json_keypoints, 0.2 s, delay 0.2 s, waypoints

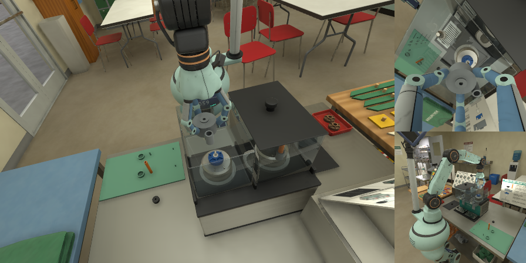R 516 -88 1101, -1 -1 -100, 98 21 -1, 51, tips 0 -33 146, 31 17 146, -29 17 146. Base. Camera 868 -132 1418, -71 5 -70, 21 97 -15
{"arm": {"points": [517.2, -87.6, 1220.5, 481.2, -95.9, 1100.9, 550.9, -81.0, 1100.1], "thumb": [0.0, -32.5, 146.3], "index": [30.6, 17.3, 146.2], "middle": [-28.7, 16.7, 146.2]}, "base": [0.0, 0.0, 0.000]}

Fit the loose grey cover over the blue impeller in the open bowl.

{"arm": {"points": [537.5, -73.0, 1148.0, 509.4, -79.4, 1028.1, 565.1, -67.5, 1028.0], "thumb": [0.0, -16.6, 140.9], "index": [10.3, 5.7, 138.2], "middle": [-9.4, 5.1, 137.9]}, "base": [0.1, 0.1, 0.000]}
